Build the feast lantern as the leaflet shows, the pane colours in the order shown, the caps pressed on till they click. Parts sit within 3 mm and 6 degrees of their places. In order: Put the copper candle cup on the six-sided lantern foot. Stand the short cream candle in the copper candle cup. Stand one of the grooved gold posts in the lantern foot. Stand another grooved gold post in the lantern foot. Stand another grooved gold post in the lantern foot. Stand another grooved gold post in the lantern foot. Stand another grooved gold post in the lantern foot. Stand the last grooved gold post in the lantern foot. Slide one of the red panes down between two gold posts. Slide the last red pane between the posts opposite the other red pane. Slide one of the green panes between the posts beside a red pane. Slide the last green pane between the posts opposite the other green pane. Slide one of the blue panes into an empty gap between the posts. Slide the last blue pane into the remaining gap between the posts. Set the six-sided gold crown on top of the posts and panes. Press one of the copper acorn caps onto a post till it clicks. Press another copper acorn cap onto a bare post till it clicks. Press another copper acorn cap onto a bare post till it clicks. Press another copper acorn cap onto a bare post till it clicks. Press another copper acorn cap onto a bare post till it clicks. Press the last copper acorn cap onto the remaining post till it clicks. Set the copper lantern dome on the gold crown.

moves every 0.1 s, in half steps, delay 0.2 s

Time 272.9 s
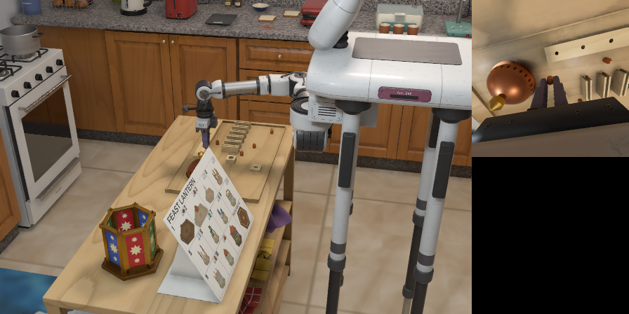C530 R465776762500600501523499597013e555714759

R459466404e446484494
R458474403e443490493
R457480401
R457484401
R457486401
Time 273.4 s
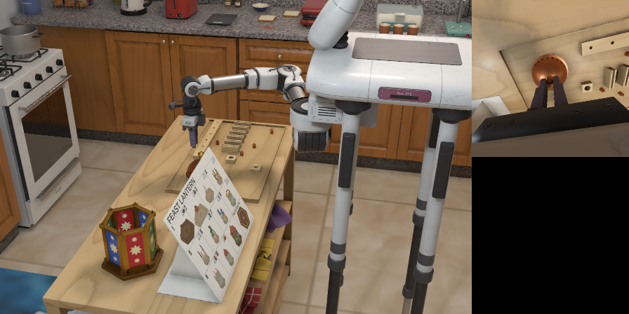C530 R454763737500600501523499597013e542707757

R457484401
R455484400
R455484400
R457484401
R457484401
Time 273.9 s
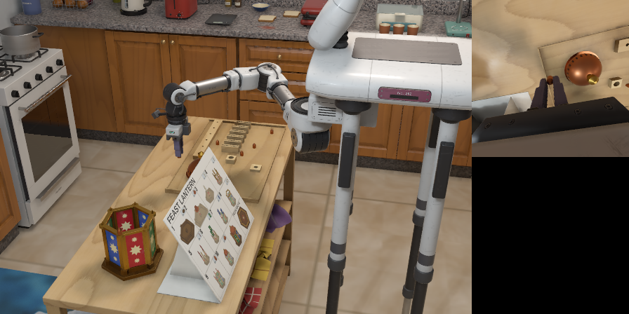C530 R442759710500600501523500597013e523703752

R455484402
R455484402e422496446
R457486399
R457486399
R455484402
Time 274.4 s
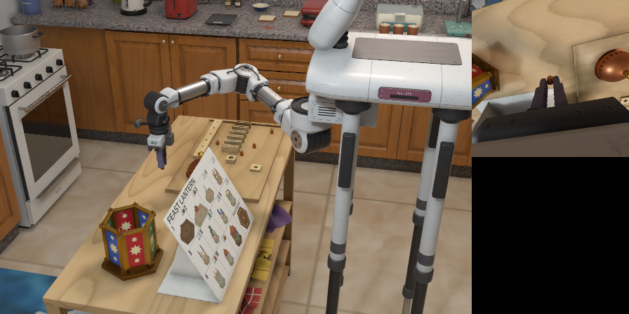C530 R430754683500600500523500597013e501700739

R455484402
R455484402
R457484399501500502500
R457484399
R455484400
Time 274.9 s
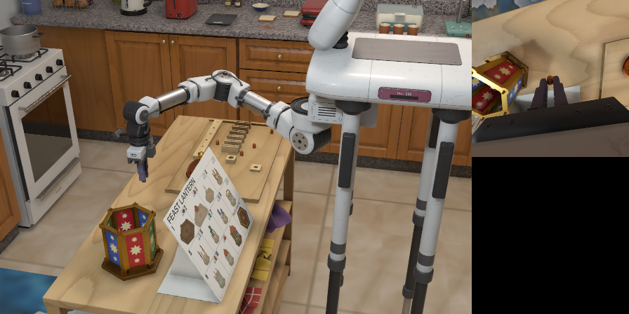C530 R418750656500600500523500597013e483698719

R455486400
R455486400
R455488400
R455492402
R457500405
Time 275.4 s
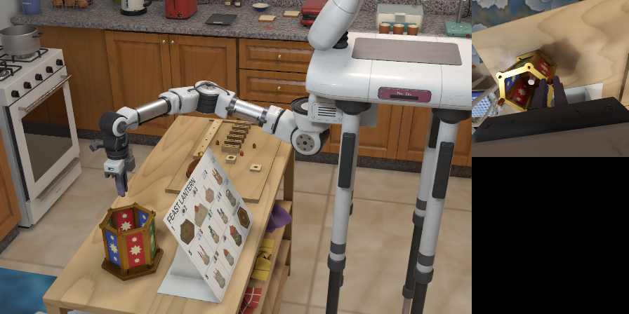C530 R406746628500600500523500597013e470697692

R461506414
R471516439
R484520466
R491514489
R497506497
